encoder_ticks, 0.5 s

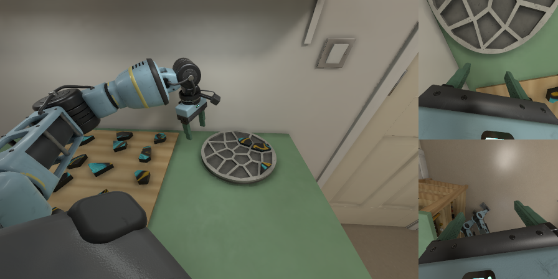R joints 72 115 -31 129 -68 87 -126, 307 -459 142, 0 1 -100, -50 -87 0, 110. L joints 117 63 -74 93 -94 95 -53, 553 414 83, 10 -1 -99, -98 -15 -10, 76. Torso joints 331. Base. Head 40 38. Camera 204 56 424, 60 51 -61, 64 -77 0
2867,3357,1696,3521,1277,3033,612,110,3375,2767,1201,3101,976,3130,1445,76,331,0,0,2048,2504,2480

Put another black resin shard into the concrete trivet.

2866,3357,1696,3521,1277,3034,612,110,3347,2969,1219,3154,953,3135,1122,76,331,0,0,2048,2504,2480
